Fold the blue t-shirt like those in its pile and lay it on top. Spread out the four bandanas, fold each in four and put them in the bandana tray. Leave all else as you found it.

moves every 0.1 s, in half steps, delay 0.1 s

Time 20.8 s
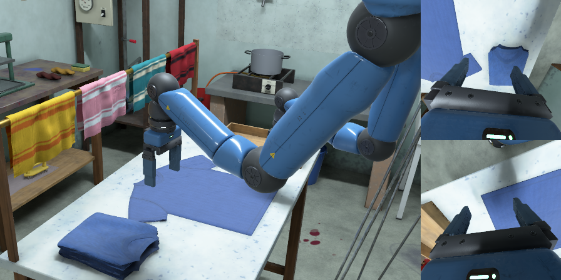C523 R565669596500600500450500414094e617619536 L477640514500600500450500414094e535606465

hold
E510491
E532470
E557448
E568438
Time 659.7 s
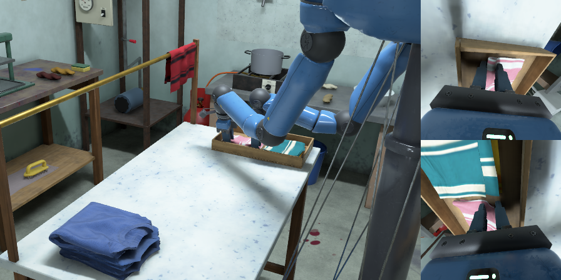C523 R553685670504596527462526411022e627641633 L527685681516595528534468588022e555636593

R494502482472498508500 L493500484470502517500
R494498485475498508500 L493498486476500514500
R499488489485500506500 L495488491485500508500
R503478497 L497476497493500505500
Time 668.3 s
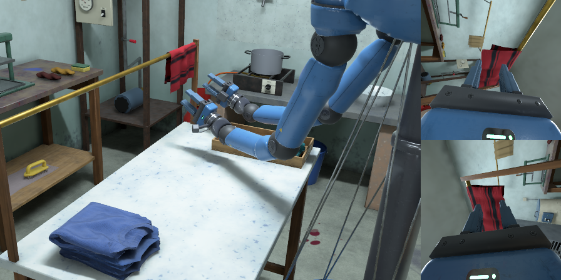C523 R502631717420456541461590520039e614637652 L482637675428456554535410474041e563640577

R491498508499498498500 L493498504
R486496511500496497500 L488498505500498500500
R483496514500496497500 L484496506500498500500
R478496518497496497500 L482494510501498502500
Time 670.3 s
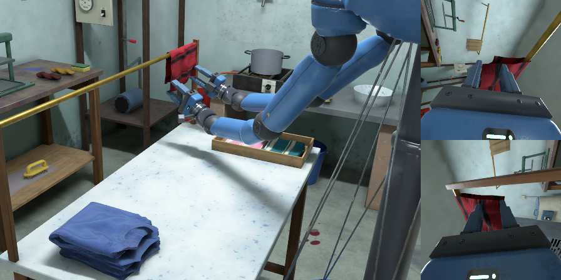C523 R488626726417459538463591517039e600625662 L468631683426455551537411474041e552631590

hold
hold
hold
hold
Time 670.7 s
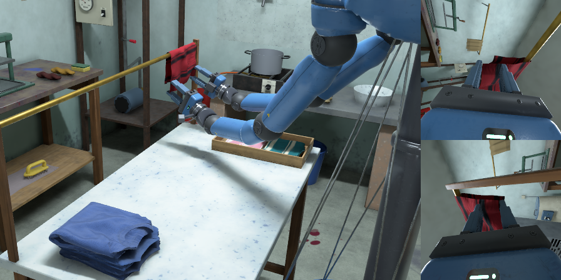C523 R488626726417459538463591517039e600625662 L468630683427455551537411474040e552631590

hold
R498498501
R494496502500500500496 L500498500500500500495
hold
R497496500500500500490 L500498500500500500490
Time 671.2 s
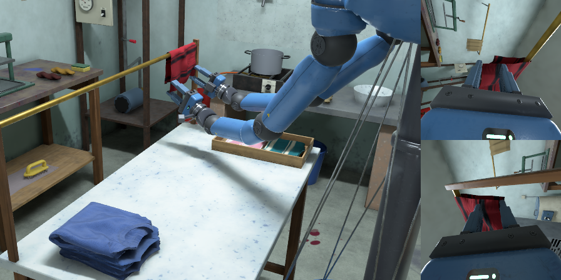C523 R487626726417459538463591517039e599625663 L468630683427455551537411474040e552631590

R498500501500500500490 L498500501501500502490
R498500501500500500490 L498502501501500502490
R498502501500500500490 L498502501500500500490
R497504500500500500490 L497504503499500498490
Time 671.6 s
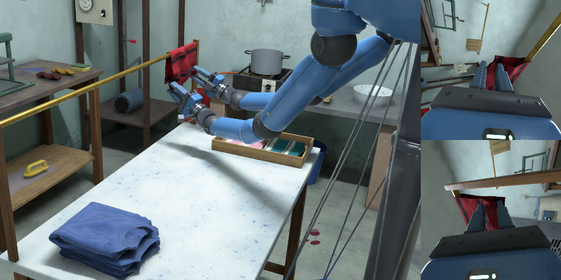C523 R486625727417459538463591516029e599624663 L467631683427454550538411474021e552630591

R499502498500500500490 L497504503500500500488
R500502500500500500491 L497504500500500500489
R500502500500500500491
R500502500500500500493 L500500500
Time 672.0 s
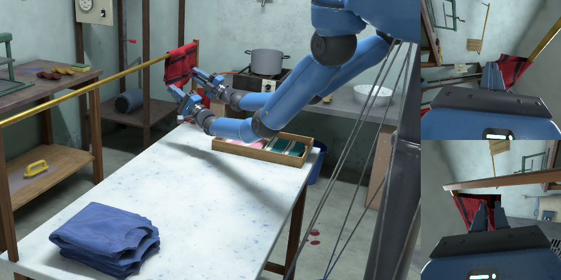C523 R486626727417459538463591516015e598623663 L467632684427455551537411474002e551629592

R502502499500500500494 L502500499
L502500499
hold
hold
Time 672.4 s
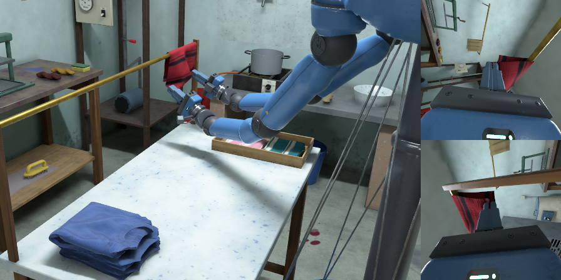C523 R486627727417459538463591517003e598623663 L467632684427455551537411474002e551629592

hold
hold
hold
L502498499
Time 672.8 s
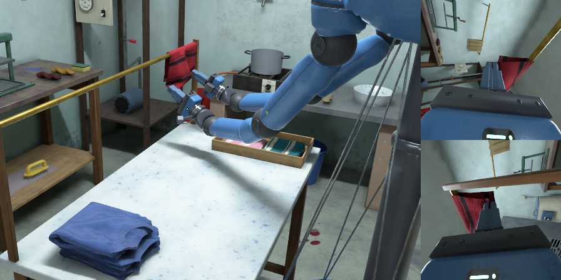C523 R486627727417459538463591516003e598623663 L467632684427455551537411474002e551629592

R507494496502502499500 L507494496501504502500
R515490493 L513488494501508502500
R523484487502504499500 L521482488498512501500
R532476482503506497500 L530474483496516501500
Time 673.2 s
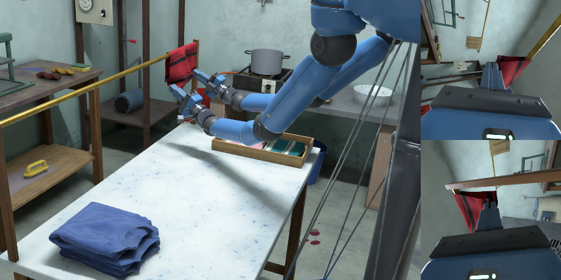C523 R488625726417460539464592518003e601626662 L469630683429454553537411472002e552631590

R539474478503506495500 L536468478494518499500
R544472474501506492500 L538464477493518501500
R545472473498508491500 L539466475490518500500
R544472472498508491500 L538468474487514497500
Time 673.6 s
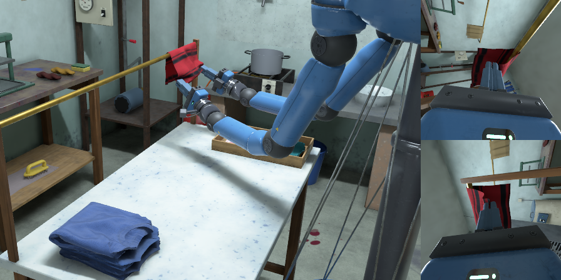C523 R497620721417464542470593520003e612635654 L476623678437458565533409473002e559639577

R543474470497508490500 L537470472486512496500
R544476472494508489500 L537470475485510497500
R544478472494506489500 L537472475483506496500
R544480472494508489500 L538474474484506493500
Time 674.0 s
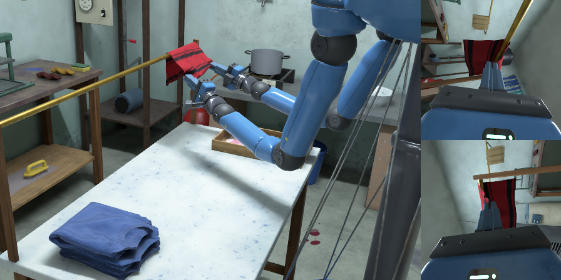C523 R507614714417473549479596518003e622642646 L485617672442468575528406481002e566644566

R544482472493508488500 L538476474484504493500
R544484469493508488500 L538478474482500491500
R543486467493508488500 L537480472484498490500
R543488467490506488500 L534480472485496489500
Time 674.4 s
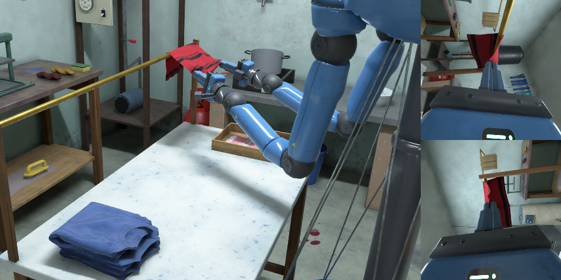C523 R518611706418485556491599513003e633645638 L494611665441483579520402495002e573646558

R543488467489506486500 L533480470484496487500
R543490464490506488500 L533482468484494487500
R542490463490506488500 L533484468487492487500
R542490460487506487500 L532484466489490486500
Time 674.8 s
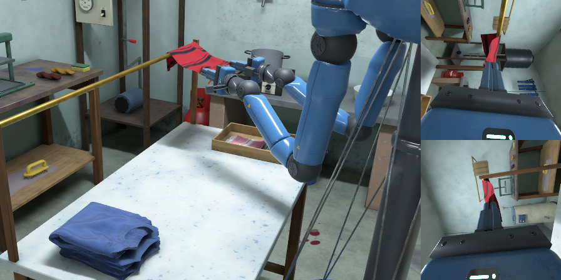C523 R527609699420497560500600506003e638646635 L501608659437497577512401505002e576647555

R542490460487506487500 L533484465489490483500
R542492460488504489500 L532486463490488482500
R541494458487502487500 L530488465493486482500
R541494458487502487500 L530488465493486482500
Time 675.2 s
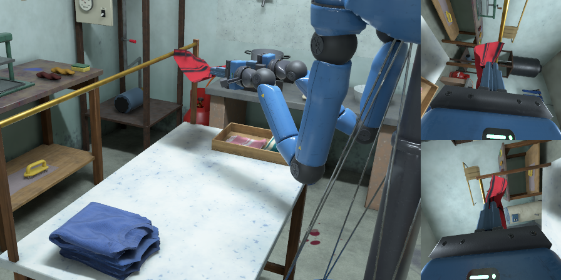C523 R536607690422510562509599496003e643647632 L508605651431511571498401513002e578647553

R538496461488502489500 L526490466496486483500
R530498465490502490500 L521492469497486484500
R522498474492502494500 L516494479497490487500
R516498482493500495500 L510498487498494491500
